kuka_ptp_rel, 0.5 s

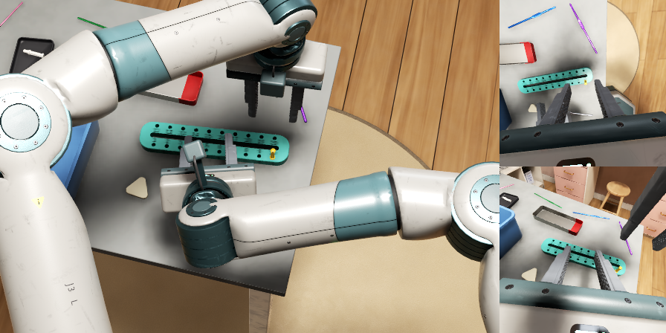R joints 89 -14 -98 92 -140 88 -82, 591 267 92, 75 16 -64, 22 -98 0, 50. L joints 114 28 -118 87 113 -77 51, 642 174 138, 1 0 -100, 0 -100 0, 50. Torso joints 565. Camera 122 130 1135, 39 6 -92, 15 -99 0

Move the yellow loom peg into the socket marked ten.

END
